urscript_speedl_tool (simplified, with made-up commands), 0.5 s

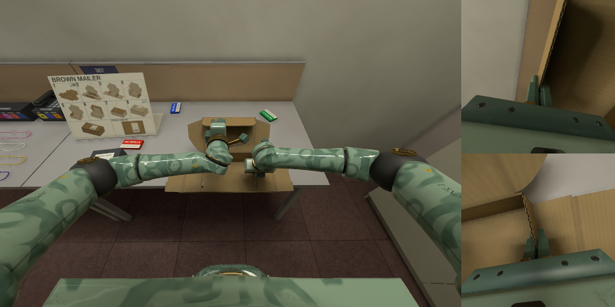R 109 575 358, 0 94 34, 100 0 1, 3. L -39 389 463, 0 17 99, 1 99 -17, 2. Base. Head 0 52. Camera 1342, 0 78 62, 100 0 0

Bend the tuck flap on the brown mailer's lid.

right: speedl(in_tool([0.000, 0.000, 0.000, 0.00, 0.00, 0.00]), a=5)
right: rq_move(241)
left: speedl(in_tool([-0.001, -0.032, -0.052, -0.46, -0.01, 0.01]), a=5)
left: rq_move(255)
set_base([0.000, 0.000, 0.000])
set_head([0.00, 0.00])
